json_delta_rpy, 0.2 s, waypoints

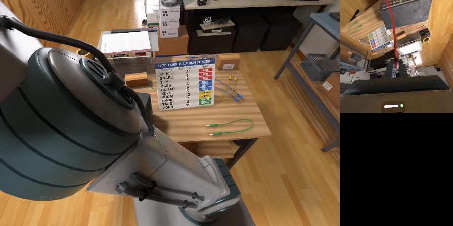R 442 292 1505, 51 -32 -80, 54 84 1, 13. Base. Head -17 54. Camera -7 129 1608, 56 -17 -81, -29 -96 0

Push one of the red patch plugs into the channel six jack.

{"arm": {"position": {"x": -8.7, "y": 24.6, "z": -5.0}, "rotation": {"roll": -0.1, "pitch": 0.0, "yaw": 0.5}, "grip": 0.00}}
